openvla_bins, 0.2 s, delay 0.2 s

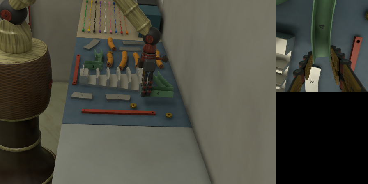R 32 -12 1700, -10 85 52, 23 53 -81, 38. Base. Camera 935, 10 -85 -51

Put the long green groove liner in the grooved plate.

128 128 128 128 128 128 54 128 128 128
